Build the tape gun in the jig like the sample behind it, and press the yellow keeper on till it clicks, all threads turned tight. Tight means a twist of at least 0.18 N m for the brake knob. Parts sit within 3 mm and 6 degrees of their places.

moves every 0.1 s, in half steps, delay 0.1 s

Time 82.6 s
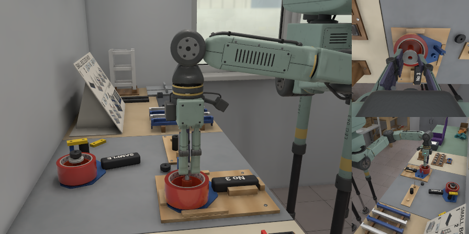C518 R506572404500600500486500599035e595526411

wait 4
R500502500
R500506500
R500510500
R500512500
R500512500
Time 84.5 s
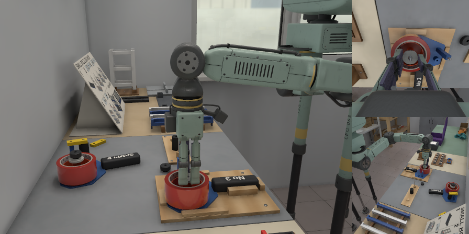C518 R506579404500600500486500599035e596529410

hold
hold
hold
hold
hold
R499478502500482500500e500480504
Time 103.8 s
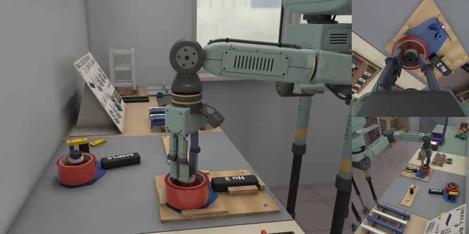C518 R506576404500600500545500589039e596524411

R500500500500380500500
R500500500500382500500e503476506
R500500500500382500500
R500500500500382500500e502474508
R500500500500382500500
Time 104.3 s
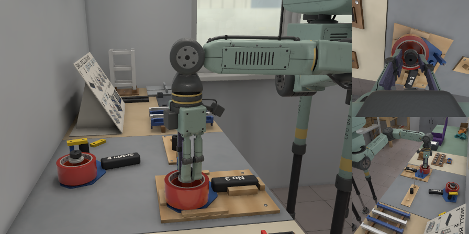C518 R506576404500600500436500577039e596519413

R500500500500380500500
R500500500500384500500e504500500
R500500500500382500500
R500500500500382500500
R500500500500380500500e503502499
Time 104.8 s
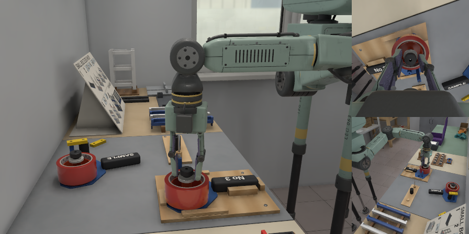C518 R506576404500600500401500483039e596516414

R500500500500384500500
R500500500500382500500
R500498500500388500479e501504498
R500500500500414500500
R500502500500442500500
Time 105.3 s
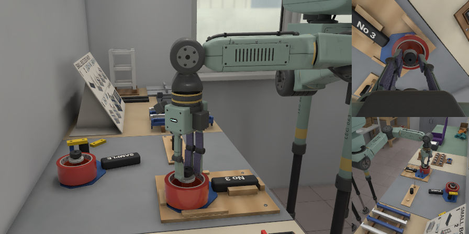C518 R506576404500600500448500415032e596517413

R500500500500472500500
R500500500500494500500
R500500500500514500500
R500502500500536500500
R500502500500570500500
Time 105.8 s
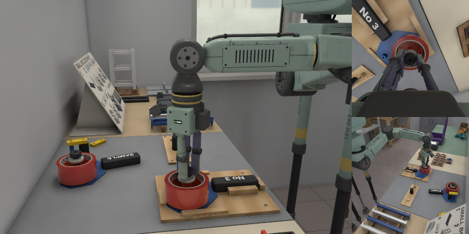C518 R506576404500600500449500414027e596517413

R500502500500598500500e503520495
R500502500500614500500
R500502500500618500500e498520495
R500502500500620500500
R502502501500620500500e503522495
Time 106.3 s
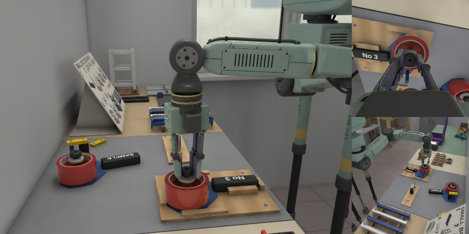C518 R506576404500600500400500503026e596523412

R502502501500618500500
R502502501500618500500e500518496
R500502500500618500500
R500502500500618500500e499514497
R500502500500618500500
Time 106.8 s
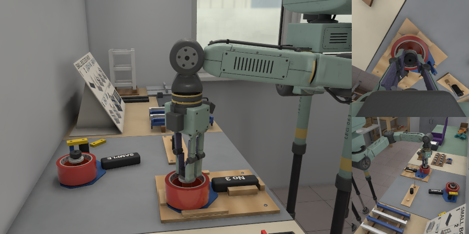C518 R506576404500600500453500588026e595528410

R500500500500620500500e501512498
R501500498500618500500
R499500497500616500500e497512498
R498500499500618500500
R498500499500618500500e497512498
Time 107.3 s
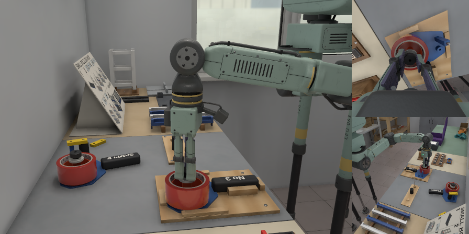C518 R506576404500600500543500590026e595532410

R498500499500620500500
R498500499500620500500e498510499
R498500499500618500500e499490502
R498500499500620500500e501480503
R498500499500618500500e503486502
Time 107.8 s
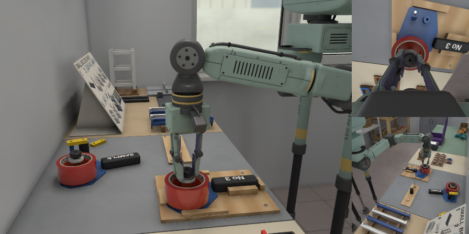C518 R506577404500600500600500496026e595532410

R498500499500618500500
R498500499500618500500e498508499
R498500499500620500500
R497500501500618500500e494510499
R497500501500610500500
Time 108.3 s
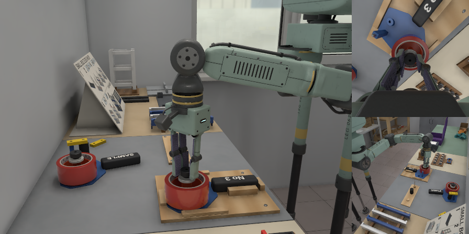C518 R506577404500600500557500418026e595534409

R497500501500574500500
hold
R499500502500506500500
hold
hold
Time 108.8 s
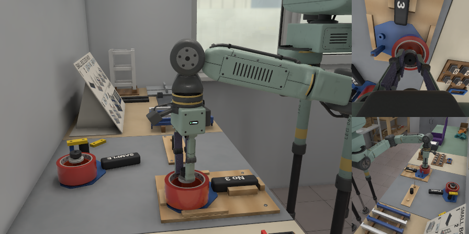C518 R506577404500600500527500404026e594536409

R499498502500498500512
R499498502500492500500
R499498502500452500500e497490501
R500498500500410500500
R500500500500386500500e503484502
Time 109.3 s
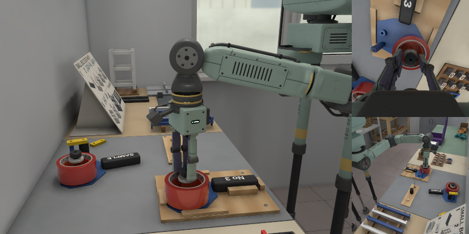C518 R506576404500600500555500417039e594534409

R500500500500382500500
R500500500500382500500e499484502
R500500500500380500500
R500500500500380500500e505482503
R500500500500382500500
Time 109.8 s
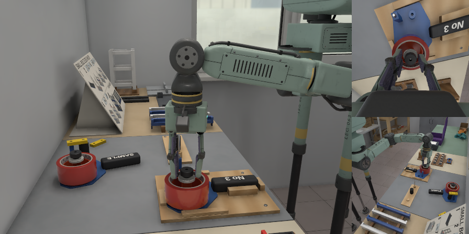C518 R506576404500600500599500516039e595531410

R500498500500382500500e501484503
R500500500500380500500e501484503
R500500500500382500500
R500500500500382500500e503480504
R500500500500382500500
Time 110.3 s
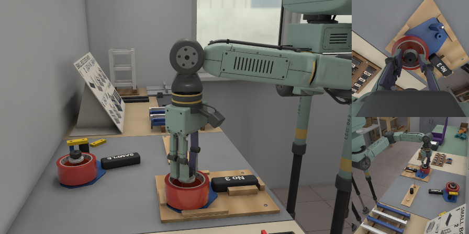C518 R506576404500600500535500594039e595527411

R500500500500384500500e504480505
R500500500500382500500
R500500500500382500500e503476506
R500500500502382501500
R500500500500380500500e505474507
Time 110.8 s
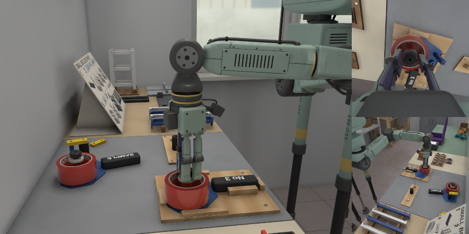C518 R506576404500600500437500577039e596521412

R500500500500380500500
R500498500500382500500e500472509
R500500500500382500500
R500500500500384500500e502496501
R500500500500382500500
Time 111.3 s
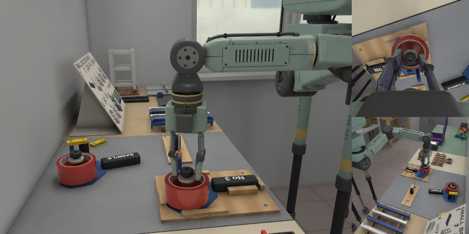C518 R506576404500600500401500484039e596517413

R500500500500382500500
R500500500500382500500e500502500
R500500500500386500479
R500500500500414500500
R500498500500444500500
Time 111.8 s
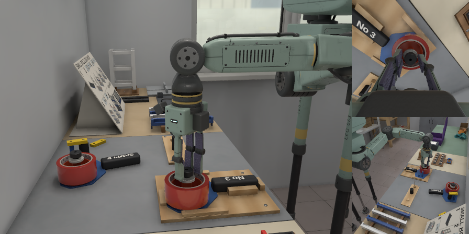C518 R506576404500600500452500412030e596516414

R500500500500474500500
R500502500500494500500
R500502500500514500500
R500502500500534500500
R500504500500568500500
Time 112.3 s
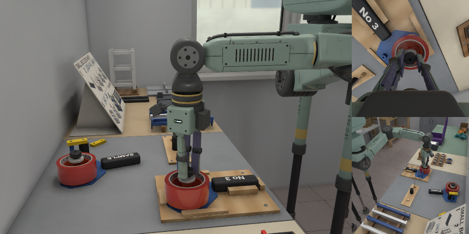C518 R506576404500600500445500416027e596516414

R500504500500600500500e499522493
R500504500500618500500
R500502500500618500500e499524493
R500502500500622500500
R500502500500620500500e498520495
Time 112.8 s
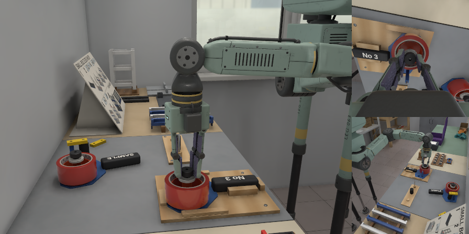C518 R506576404500600500400500503027e596523412

R500502500500620500500
R501502498500618500500e496518495
R499502497500618500500
R499502497500620500500e497518496
R500502500500616500500
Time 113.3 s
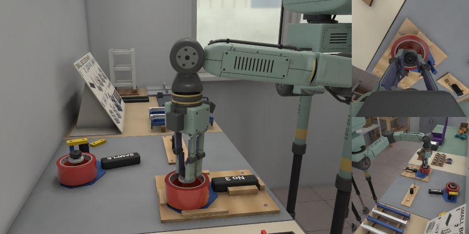C518 R506576404500600501453500589027e595528410

R500502500499618502500e499514497
R498502499499618502500
R498502499500620500500e497514498
R498502499500618500500
R498502499500616500500e497514498
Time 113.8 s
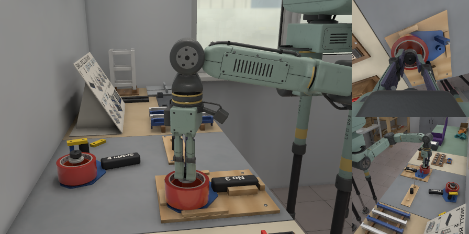C518 R506576404500600500544500590027e595532410

R498502499500618500500e498508499
R498502499500620500500
R497502501500618500500e500502500
R497502501502620501500e503484502
R497502501502618501500e503484502
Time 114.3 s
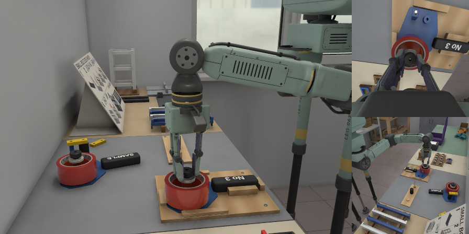C518 R506576404500600500600500498027e595532410

R497502501500620500500
R497502501500620500500e498510499
R499502502500618500500
R499502502500620500500e497514498
R499502502500610500500e498508499
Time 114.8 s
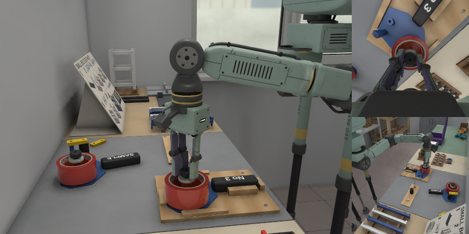C518 R506576404500600500547500412027e594534410

R499502502500574500500
R499502502500530500500
hold
hold
R499500502500498500511
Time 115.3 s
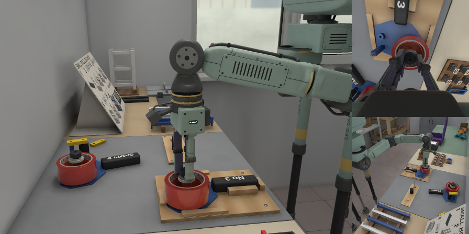C518 R506576404500600500526500404027e594534410

R499500502500492500500
R500500500500452500500
R501498498500410500500e502492501
R501498498500388500500
R500500500500382500500e503484502
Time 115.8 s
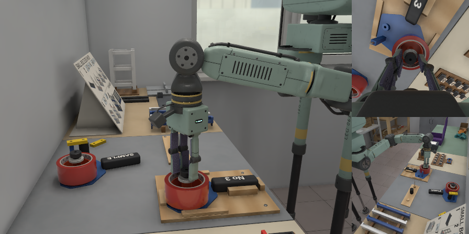C518 R506576404500600500571500429038e594533410

R500500500500380500500
R500500500500380500500e503484502
R500500500500384500500
R500500500500382500500e505484503
R500500500500382500500
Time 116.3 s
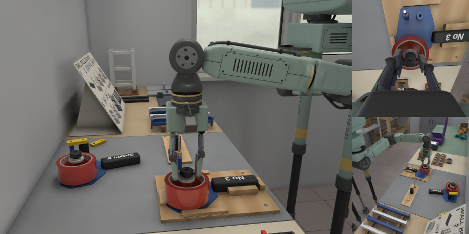C518 R506576404500600500593500536038e595530410

R500500500500382500500e507480504
R500500500500382500500
R500500500500384500500e503480504
R499500502500382500500
R500500500500382500500e504480505
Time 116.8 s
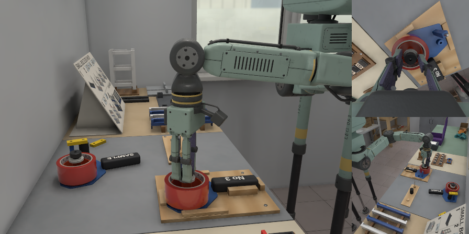C518 R506576404500600500526500597038e596525411

R500500500500382500500
R500500500500382500500e503476506
R500500500500382500500
R500498500500382500500e503478506
R500498500500382500500e502474508
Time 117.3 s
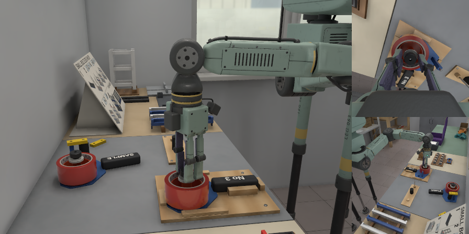C518 R506576404500600500430500571038e596520412

R500500500500386500479
R500500500500412500500
R500500500500444500500e500486504
R500500500500472500500
R500500500
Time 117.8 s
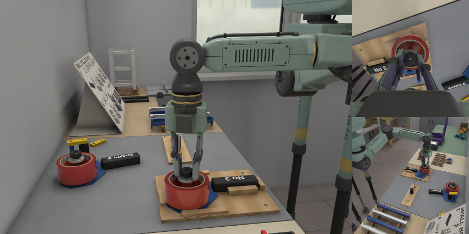C518 R506576404500600500401500511027e596515414

R500500500500514500500
R500502500500534500500
R500502500500566500500e503516495
R500502500500594500500
R500502500500610500500e501522494
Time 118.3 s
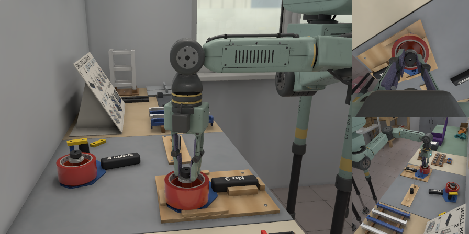C518 R506576404500600500414500551027e596519413

R500502500500612500500
R500502500500614500500e501522494
R500502500500614500500
R500502500500614500500e498520495
R500502500500614500500
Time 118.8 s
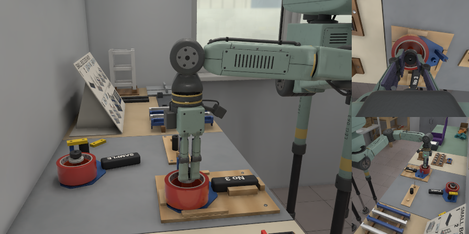C518 R506576404500600500507500600027e596524411

R500502500500614500500e497516496
R500500500500612500500
R500500500500612500500e499514497
R500500500500614500500
R500500500500614500500e495516497
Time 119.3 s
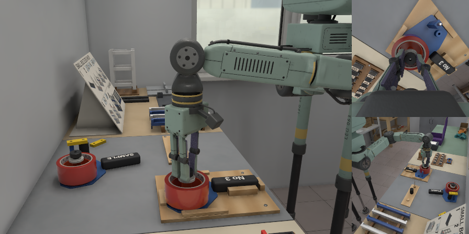C518 R506576404500600500587500549027e595529410

R500500500500610500500e497512498
R500500500500598500500
R500500500500584500500e498506499
R500500500500566500500
R500500500500554500500
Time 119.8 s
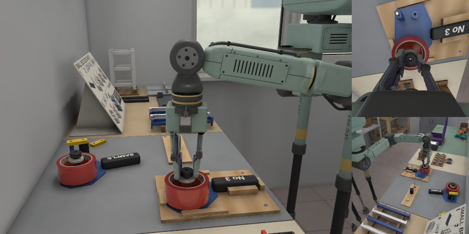C518 R506576404500600500597500477027e595531410

R500500500500542500500
R500500500500532500500
R500500500500524500500
R500500500500520500500
hold
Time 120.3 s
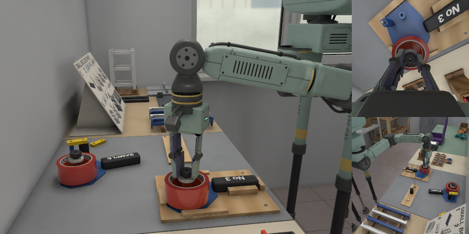C518 R506576404500600500590500455027e595533410

hold
hold
R500500500500504500513
hold
R500500500500502500500
hold
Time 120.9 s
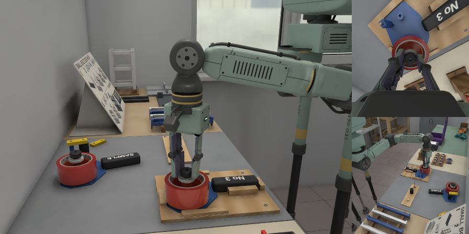C518 R506576404500600500589500454039e595533410

hold
hold
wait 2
R501480503500472500484e501480503
R499460511500442500500e497466505
R498452540500422500500e496460507
